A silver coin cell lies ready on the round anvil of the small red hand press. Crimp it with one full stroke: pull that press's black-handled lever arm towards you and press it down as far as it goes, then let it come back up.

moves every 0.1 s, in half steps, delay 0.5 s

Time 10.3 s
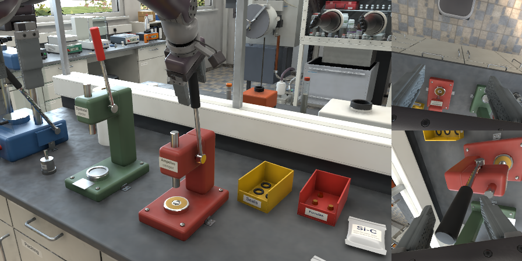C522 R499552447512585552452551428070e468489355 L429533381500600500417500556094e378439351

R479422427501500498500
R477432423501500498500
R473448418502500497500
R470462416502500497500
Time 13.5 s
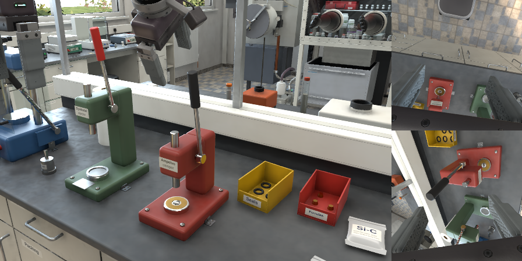C522 R489530416515582556454556431094e456456325 L429533382500600500417500556094e379439351

done
